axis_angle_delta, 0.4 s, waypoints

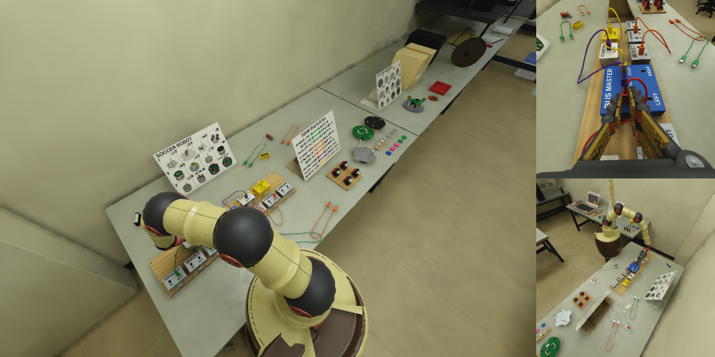R 541 4 84, -4 -80 -59, -100 3 2, 12. Base. Camera 34 143 1083, 44 -42 -79, -69 -72 1

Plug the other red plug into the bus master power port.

position: 0.0 0.0 -0.4; rotation: -0.50 -0.30 0.81 0.1; gripper: 0.0
base: 0.0 0.0 0.0
